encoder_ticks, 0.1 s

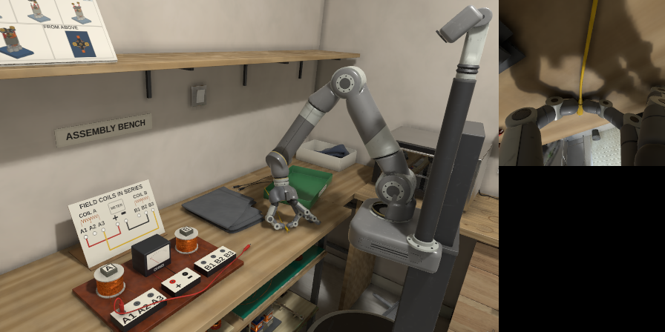R joints 0 27 2 124 0 55 113, 417 69 4, -29 18 -94, -71 -70 8, 5, tips 0 -18 155, 30 120 161, 0 11 159, -30 123 158. Torso joints 657. Base. Camera -45 1245 743, 45 -82 -36, -87 -50 5
2044,2360,2074,3454,2045,2669,3333,5,0,-18,155,30,120,161,0,11,159,-30,123,158,657,0,0,2048

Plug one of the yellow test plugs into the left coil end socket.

2043,2365,2072,3452,2041,2672,3335,0,0,-6,150,30,113,167,0,-10,145,-30,115,164,657,0,0,2048
